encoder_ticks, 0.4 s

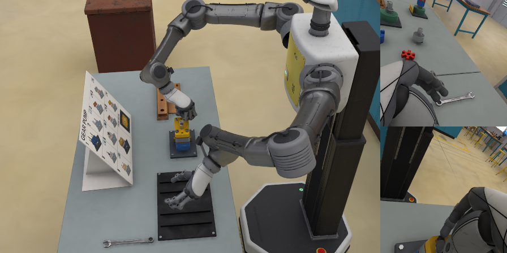R joints 84 37 -98 77 -43 73 76, 531 -31 114, -4 -4 -100, -81 59 1, 0, tips 18 39 123, 19 62 124, 7 47 74, -11 45 66. L joints 81 83 -99 127 -153 72 7, 596 383 157, 76 -27 -59, -18 -96 21, 68, tips 12 -9 134, 26 -93 135, 7 -93 135, -11 -44 71. Torso joints 765. Base. Camera 555 1336 1279, -2 -75 -66, -100 6 -3
3007,2473,934,2921,1553,2874,2915,0,18,39,123,19,62,124,7,47,74,-11,45,66,2964,2991,919,3490,303,2866,2129,68,12,-9,134,26,-93,135,7,-93,135,-11,-44,71,765,0,0,2048

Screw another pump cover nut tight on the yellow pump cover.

2987,2566,932,3042,1553,2647,3171,0,18,38,123,19,63,124,7,47,74,-11,45,66,2963,2990,918,3487,302,2864,2130,68,11,-8,134,26,-93,135,7,-93,135,-11,-43,71,765,0,0,2048
